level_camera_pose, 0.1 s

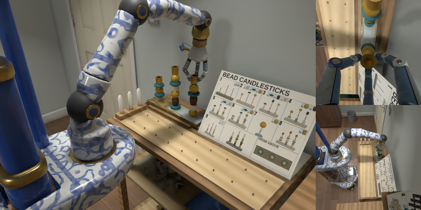R 152 449 1089, -6 100 8, 96 3 28, 31, tips 0 -26 146, 24 13 147, -14 8 146. Base. Camera 688, -2 47 88, 100 4 0
R538612522494600508596503528031t500500500i500500500m500500500 B500500500

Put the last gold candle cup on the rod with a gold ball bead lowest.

R538612522494600508596503528034t500498500i501501500m498500500
